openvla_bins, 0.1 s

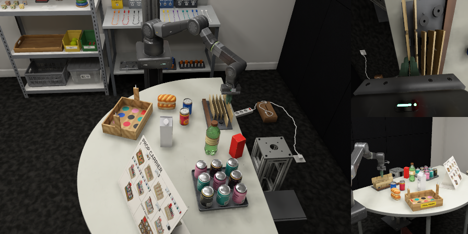R 325 -93 1777, -2 76 65, -100 3 -6, 3. Base. Camera 1184, 2 -76 -65

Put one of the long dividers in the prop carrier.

123 119 119 128 129 129 0 128 128 128
